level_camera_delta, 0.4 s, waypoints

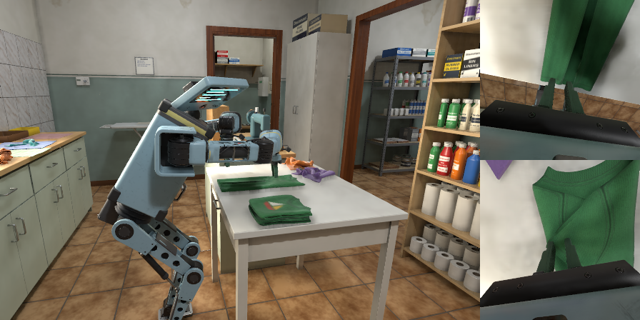R 196 443 1425, 13 99 3, 23 0 -97, 20. L -63 360 1340, 1 100 0, 23 0 -97, 20. Base. Camera 1291, 0 25 97, 100 -1 0

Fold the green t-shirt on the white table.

R481468506500500501500 L500500500 B500500500
